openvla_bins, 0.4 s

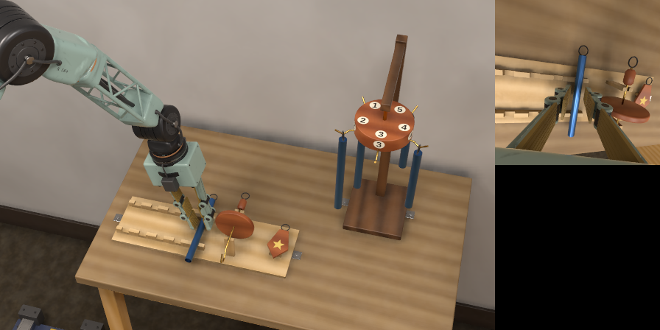R -121 138 2102, 26 70 67, 93 2 -37, 32. Camera 2414, -3 -67 -74

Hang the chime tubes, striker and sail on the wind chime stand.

129 130 130 128 128 128 47
